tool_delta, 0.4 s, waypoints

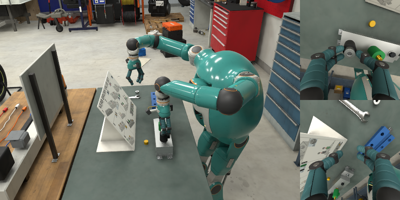R -114 652 1398, 0 100 -1, 76 0 65, 34, tips 0 -26 145, 12 25 147, -12 25 147. L 40 697 950, 1 100 0, -23 0 97, 28, tips 0 23 146, 12 -22 147, -12 -22 147. Base. Camera 830, -2 49 87, 100 4 0

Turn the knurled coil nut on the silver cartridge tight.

R500500500500500500499t500500500i500500500m500499500 L501499500499499392501t500499500i500500500m500500500 B500500500
